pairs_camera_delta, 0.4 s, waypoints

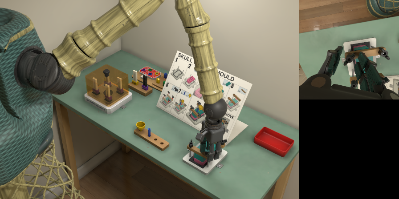R 243 213 1584, 0 79 61, -40 -56 73, 46. Base. Camera 1230, 0 -80 -60

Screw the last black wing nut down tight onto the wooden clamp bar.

position x=+0 y=+0 z=+0 rotation rx=-0.4 ry=-42.3 rz=-32.5 | base forward=+0 left=+0 turn_left=+0.0
